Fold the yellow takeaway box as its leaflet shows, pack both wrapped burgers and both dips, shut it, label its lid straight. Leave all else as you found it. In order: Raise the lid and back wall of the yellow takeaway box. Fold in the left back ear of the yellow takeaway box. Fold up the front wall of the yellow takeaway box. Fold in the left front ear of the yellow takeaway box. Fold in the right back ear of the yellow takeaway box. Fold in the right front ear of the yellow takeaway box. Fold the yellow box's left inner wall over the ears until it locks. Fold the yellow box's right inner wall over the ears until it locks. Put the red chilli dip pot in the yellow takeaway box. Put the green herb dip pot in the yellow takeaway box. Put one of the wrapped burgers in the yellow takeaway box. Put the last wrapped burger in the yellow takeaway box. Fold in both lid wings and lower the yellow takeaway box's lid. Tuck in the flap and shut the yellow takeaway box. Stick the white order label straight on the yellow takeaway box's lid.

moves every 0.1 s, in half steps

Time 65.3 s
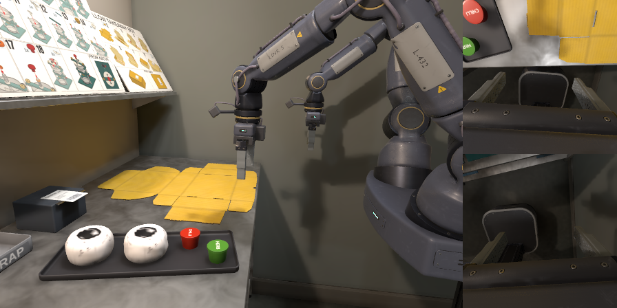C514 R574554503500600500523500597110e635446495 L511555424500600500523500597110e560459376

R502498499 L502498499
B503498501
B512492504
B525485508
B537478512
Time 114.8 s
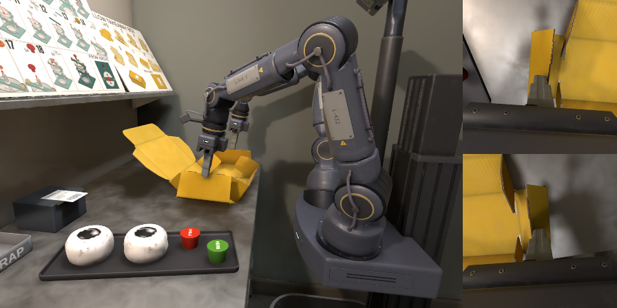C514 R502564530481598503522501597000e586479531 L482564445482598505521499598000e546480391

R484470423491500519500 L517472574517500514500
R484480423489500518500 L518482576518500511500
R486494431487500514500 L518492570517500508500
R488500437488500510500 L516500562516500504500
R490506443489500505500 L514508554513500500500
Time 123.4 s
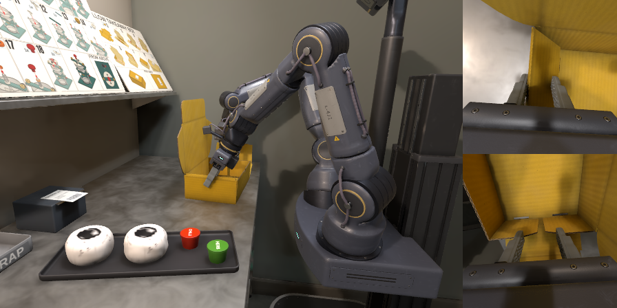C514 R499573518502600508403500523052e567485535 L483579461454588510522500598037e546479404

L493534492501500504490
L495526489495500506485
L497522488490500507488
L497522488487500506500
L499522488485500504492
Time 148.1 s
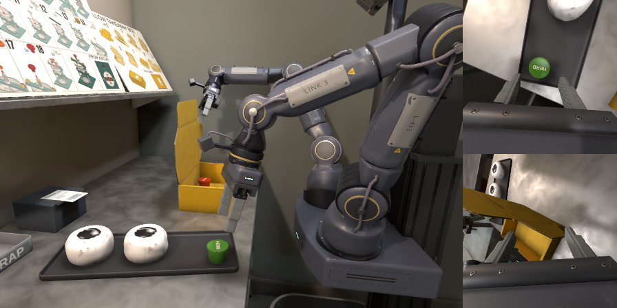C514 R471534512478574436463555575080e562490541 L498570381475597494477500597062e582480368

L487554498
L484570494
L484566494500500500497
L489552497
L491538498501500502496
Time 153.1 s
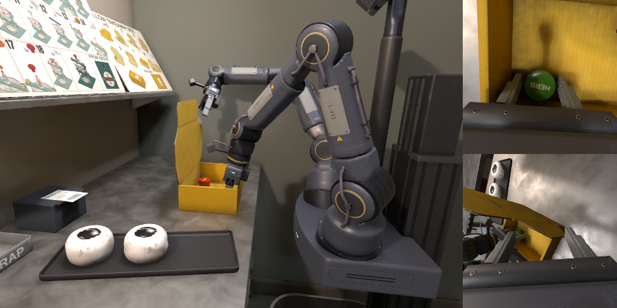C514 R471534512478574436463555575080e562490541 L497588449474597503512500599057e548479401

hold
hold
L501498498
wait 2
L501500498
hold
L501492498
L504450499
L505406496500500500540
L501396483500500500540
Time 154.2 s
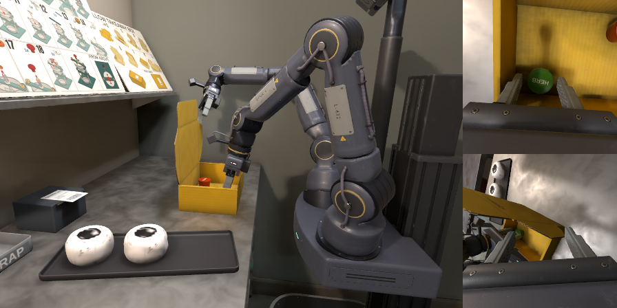C514 R471534513478573436463555575080e562490541 L497578448474597503512500599057e552477395

L493412460500500500540
L475446422500500500540
L459474389500500500540
L451492375500500500529
L449496375500498500500
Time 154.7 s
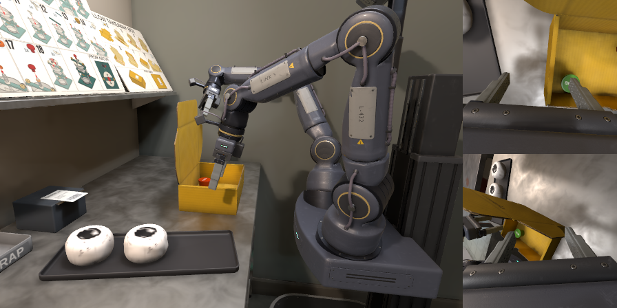C514 R471534512478573436463555575080e562490541 L489565426474597503512500599097e562477381

L442498379500492500500
L434502382500484500500
L423510385498474501500
L416514391498466501500
L408518393498462501500
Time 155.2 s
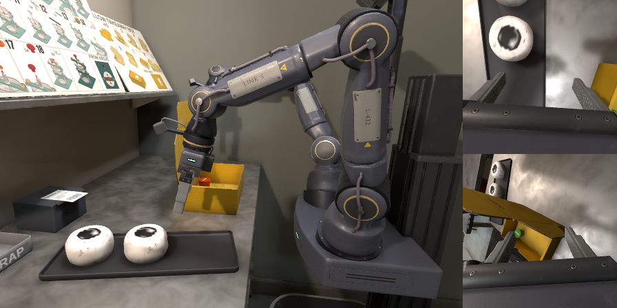C514 R471534512478574436464555575080e562490541 L471566396475597499495500600110e555479379

L414518404501462502500
L445512439501476502500
hold
hold
hold
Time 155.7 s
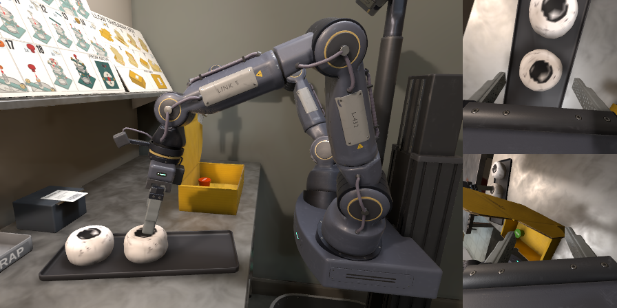C514 R471534512478574436463555575080e562490541 L459569382475597495477500597110e546482381

hold
hold
L501498502
hold
hold
L502500501
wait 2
L495526497
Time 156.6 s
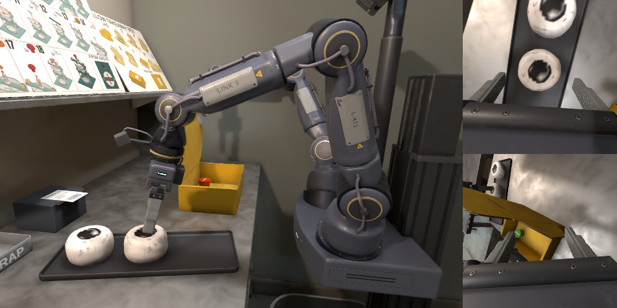C514 R471534512478574436463555575080e562490541 L459569383475597494477500597110e546482381

L490554495
L488570493
L488564495500500500497
L491554496
L491536498
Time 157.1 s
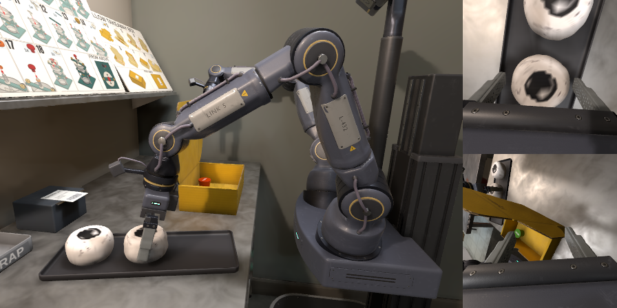C514 R471534512478574436464555575080e562490541 L455585382475597494477500597110e536486383

L496518499
L500506500501500502497
hold
L502496499498500501497
hold
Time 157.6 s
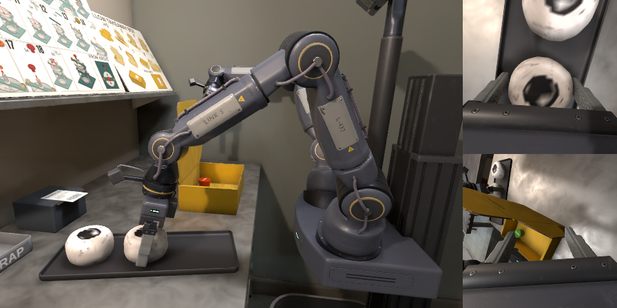C514 R471534512478574436463555575080e562490541 L455587382475597494477500597101e535487383

L502498499500500500497
hold
L502498499500500500497
hold
L500500500500500500497
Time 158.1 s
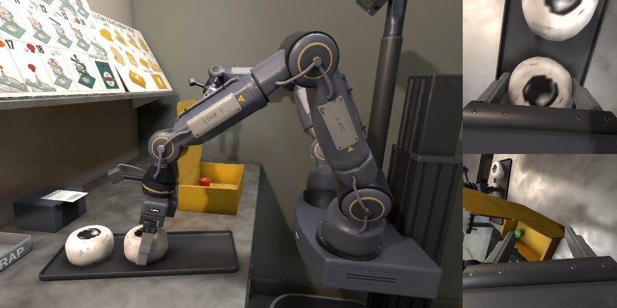C514 R471534512478574436463555575080e562490541 L455587382475597494477500597095e535487383

hold
L502498499500500500497
hold
L502492499
L506466498
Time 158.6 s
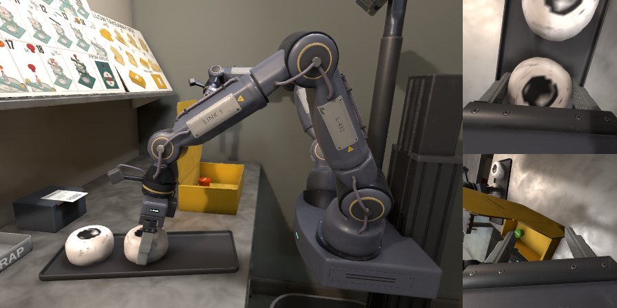C514 R471534512478574436464555575080e562490541 L455587382475597494477500597091e535487383

L510438499
L512422499
L512424499
L508452500
L504482499
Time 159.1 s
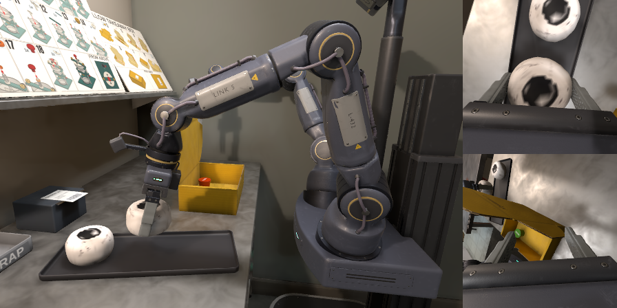C514 R471534512478574436463555575080e562490541 L457571382475597494477500597091e543483382

hold
hold
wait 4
L501498498
hold
L502498499
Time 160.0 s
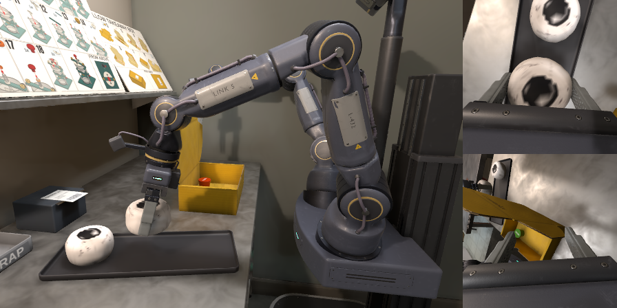C514 R471534512478574436464555575080e562490541 L457571381475597494477500597091e543483382

hold
L527492515500508500500
L569480538500522500500
L601470560501532502500
L609468568501536502500
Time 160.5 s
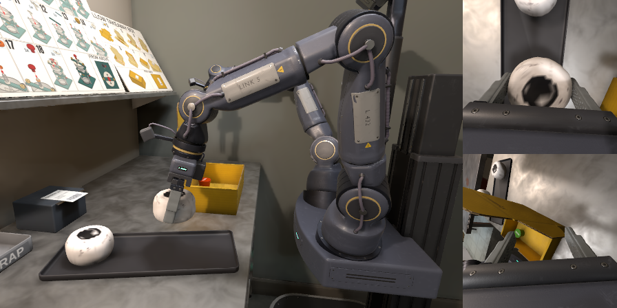C514 R472534512478574436463555575080e562490541 L471567390474596498494500600091e555479379

L595474574500534500500
L582478587499528498500
L561484595499518498500
L544490602502510499500
L531494608
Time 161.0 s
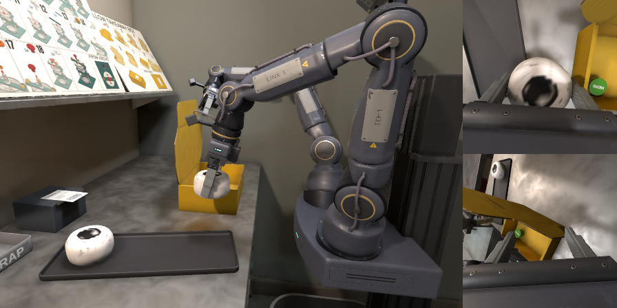C514 R471534512478574436464555575080e562490541 L488563414474596503512500599091e567478375

L520496613
L514498619
L512500619
L513500617
L514502613500500500500
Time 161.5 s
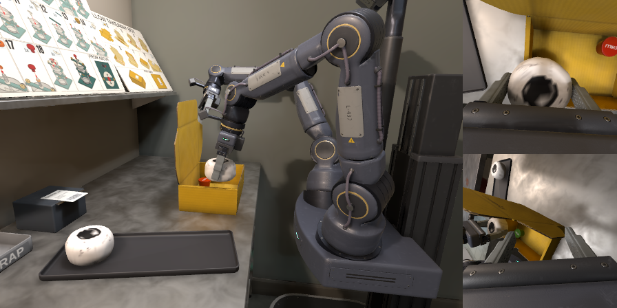C514 R471534512478574436464555575080e562490541 L492563445474597503512500599091e556477387

L515506608
L514508604
L514512604
L514514598
L511528580
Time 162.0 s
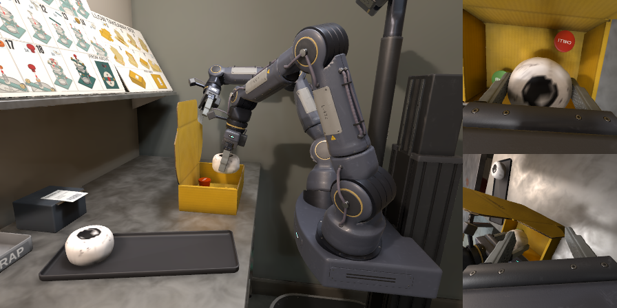C514 R471534513478574436464555575080e562490541 L495567473474597503512501599091e547479407

L507550546
L504572520
L501580504
L501570498
L503546497
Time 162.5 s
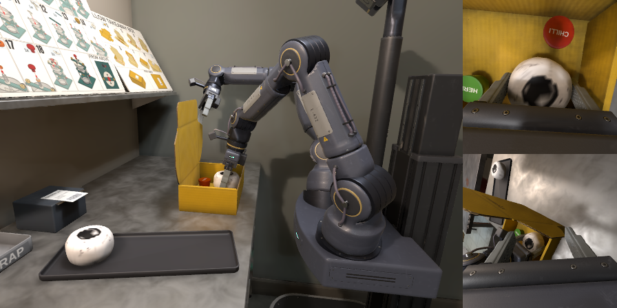C514 R471534513478574436464555575080e562490541 L496585477474597503512500599091e542484419

L501524498502500499513
hold
L501502498
hold
hold
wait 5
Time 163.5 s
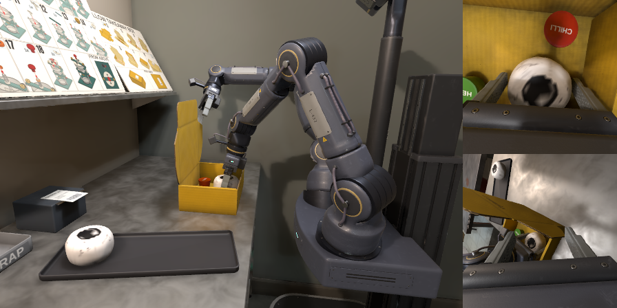C514 R471534513478573436463555575080e562490541 L496587477475597503512500599104e541484420

L503450497
L505404494500500500506
L503392480
L498416459
L489450420
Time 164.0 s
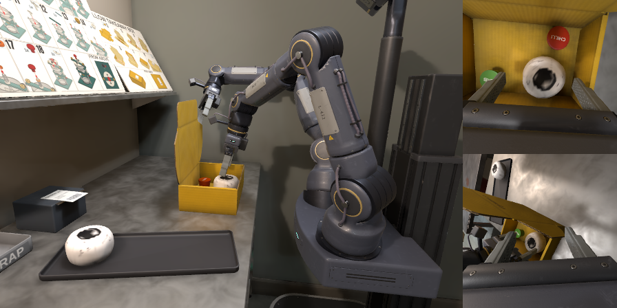C514 R471534513478573436463555575080e562490541 L496568473475597503512500599110e547480409

L481478385
L476492367
L477494363
L477494365
L477494365
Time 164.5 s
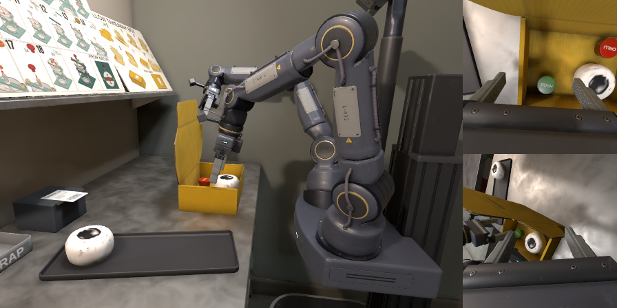C514 R471534512478573436463555575080e562490541 L490565441475597504512499599110e555477387

L475496366
L473496372
L461496380
L449498388498498501500
L430502404498490501500
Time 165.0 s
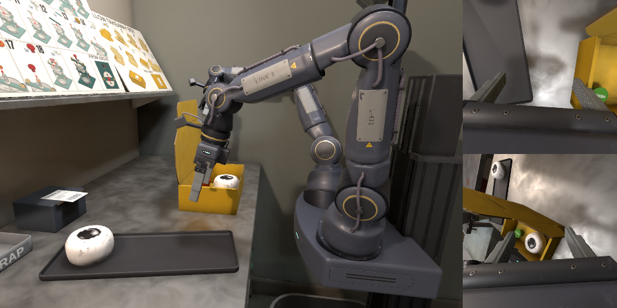C514 R471534512478574436463555575080e562490541 L480564408475597503512500599110e562478377

L413506417500480500500
L396508430500476500500
L384510438499476502500
L380512445499476502500
L379512450499476502500
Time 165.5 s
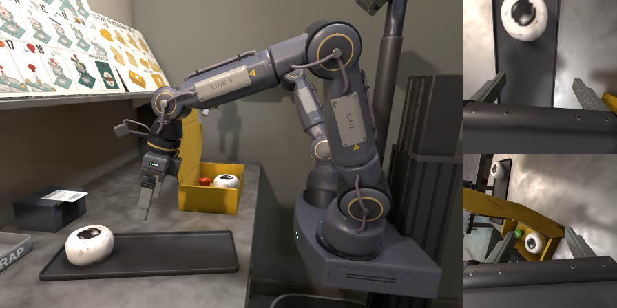C514 R471534512478574436464555575080e562490541 L452567389475597498492500600110e541484382

L377512449500476500500
L386510452500478500500
L426506469501486502500
hold
L501496502
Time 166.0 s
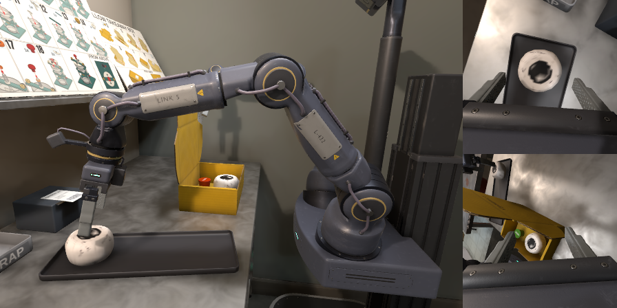C514 R471534512478574436464555575080e562490541 L430569380475597495477500597110e521497385

hold
hold
hold
hold
L500496500
